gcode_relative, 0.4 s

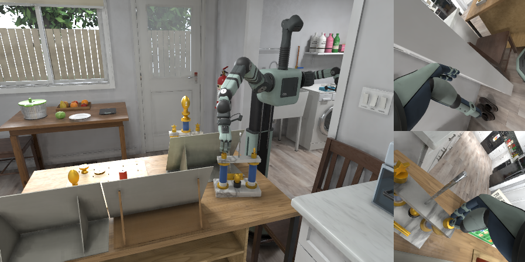R 406 -662 1013, -14 6 -99, 89 -44 -15, 1, tips 12 30 105, 18 43 105, 3 44 105, -11 44 103. L 218 400 1048, 0 1 -100, -77 64 0, 81, tips 13 10 103, 18 -89 104, 3 -90 105, -11 -90 102. Base. Camera 1312 -1290 1507, -83 43 -34, 46 89 1

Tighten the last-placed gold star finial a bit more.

T1 G91 G1 X1.2 Y-1.3 Z-0.1 A-0.3 B0.0 C-15.8 S0.0
